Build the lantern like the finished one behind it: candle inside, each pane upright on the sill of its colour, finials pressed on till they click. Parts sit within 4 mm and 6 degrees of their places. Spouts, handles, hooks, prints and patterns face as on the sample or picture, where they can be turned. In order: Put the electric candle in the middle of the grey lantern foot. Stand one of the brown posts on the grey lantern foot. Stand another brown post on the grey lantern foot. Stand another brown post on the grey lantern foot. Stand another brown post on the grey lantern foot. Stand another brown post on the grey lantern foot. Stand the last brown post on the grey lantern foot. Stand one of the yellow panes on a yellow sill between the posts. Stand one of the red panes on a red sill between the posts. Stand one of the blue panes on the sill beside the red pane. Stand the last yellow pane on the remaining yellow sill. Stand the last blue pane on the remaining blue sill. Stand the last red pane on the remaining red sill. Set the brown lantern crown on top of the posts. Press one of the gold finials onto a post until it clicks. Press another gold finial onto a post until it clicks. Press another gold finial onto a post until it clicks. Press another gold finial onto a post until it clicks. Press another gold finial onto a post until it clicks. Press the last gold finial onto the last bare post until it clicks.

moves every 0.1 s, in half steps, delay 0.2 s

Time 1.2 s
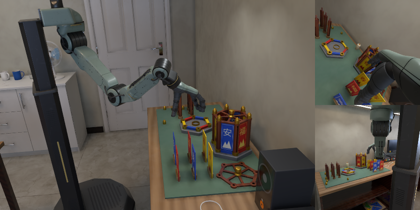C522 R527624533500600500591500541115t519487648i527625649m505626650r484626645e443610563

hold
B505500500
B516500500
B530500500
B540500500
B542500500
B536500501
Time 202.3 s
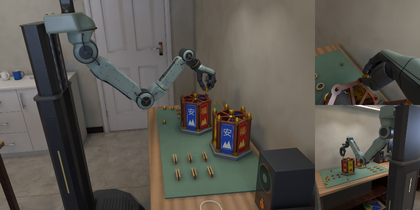C522 R566630626505600502594495533011t519542648i531571650m508574649r486552568e472629592

R500522500
R500512500
hold
Rt502522492i498489496m499487494
Rt503526490i497488495m499486493
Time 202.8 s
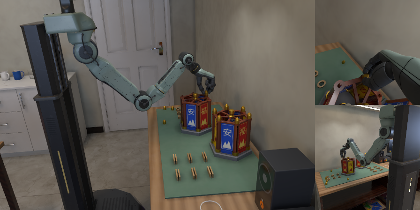C522 R565634625505600502594494533011t519542648i531571650m508573649r486552568e470631591

Rt503529489i497486495m499485493
Rt503531487i497485494m499484492
R498506500t504532486m499483492
R498508498t504533486i497484494
R500512498
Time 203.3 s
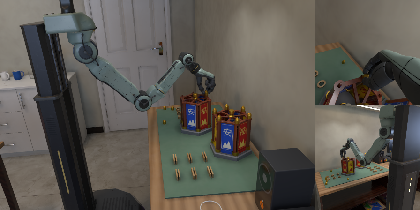C522 R565634625505600502594494533010t519542648i531570649m508573649r486552568e470631591

R500520500
R500526500
R500530500
R500534500t505533485m499484493
R500536500
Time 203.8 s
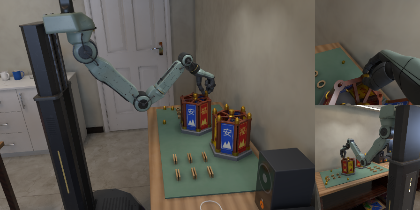C522 R565635625507600502594493533010t519542648i531570649m508573649r486552568e469632591

hold
hold
hold
R502522500
R502508500
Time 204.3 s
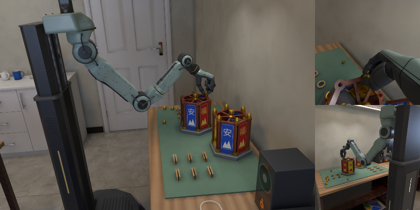C522 R565635625507600502594493533009t519543647i531570649m507573648r486552568e468632591

R502502500
R500498498
R498494498
R500492500t504530487i497485494m500485493
R500494502t503523491i497489496m501488495r500500499
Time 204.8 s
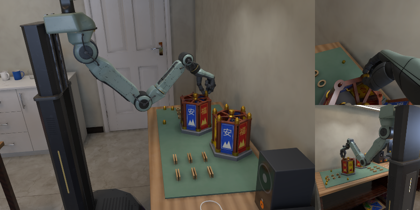C522 R565635625505600502594495533010t520543647i531570650m507573649r486552568e470631591

Rt503522492
hold
hold
R500498500
Rr500500501
Rt503525490
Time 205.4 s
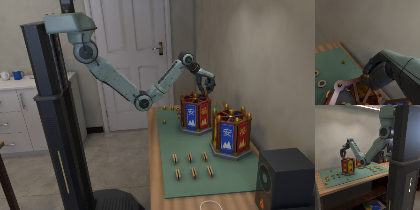C522 R565634625505600502594495533011t520542648i531571650m508573649r486552567e470631591

Rt503524491
R500500498t503523491i498490496m499489495
R500502498t503525490i498488495m499487494
R500504500t502520493i498491497m500490496
R500504500t501507498i499497499m501497499
R500504500t500499500i500501500m501500500
Rm500501500
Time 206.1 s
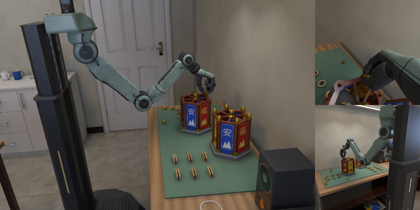C522 R565635625505600502594495533011t520542648i531571650m508574649r486552568e470631591

Rt500499500i500501500
Rt500499500i499501500m500501500
Rt500497500i499503500m500503500
Rt500492500i499508500m500508500r500499503
R500498500t500489500i499511500m501511500r500499506
R500488500t500492500i500508500m500506500r500499506
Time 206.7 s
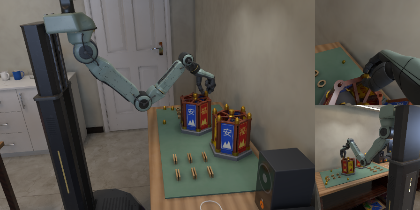C522 R565635625505600502594495533021t520537648i531576650m508578649r486552568e469631591

R500476500i500503500m500501500r500499507
R498454500m500498500r500499505
R498436502r500498505
R495434512500494500500
R491448522500488502500
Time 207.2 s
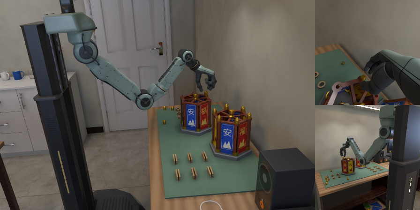C522 R565626625505600502594494533035t519529648i531583650m508583649r487549578e474627592

R484482533500482502500
R480516547500474500500
R473544557500470500500
R471556565500466500500
R469562566500464500500
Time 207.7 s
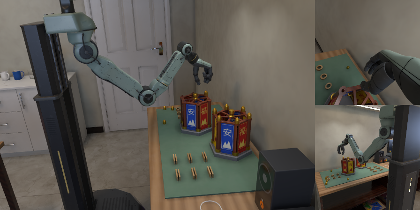C522 R560624636504600502586495551035t519529648i531583650m508583649r487548579e474626596

R469562566502464500500
R469562566502464500500
R468562566500462500500
R469562566500462500500
R468562568502464500500
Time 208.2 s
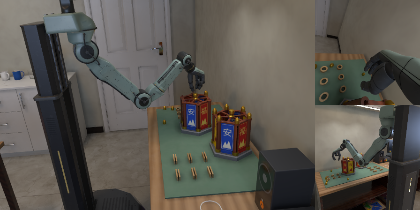C522 R551641654503600503563495577035t519529648i531583650m508583649r487548579e467631599

R468562568502464500500
R471560567502464500500
R471560567502464500500
R471560567500464500500
R471558563500466500500
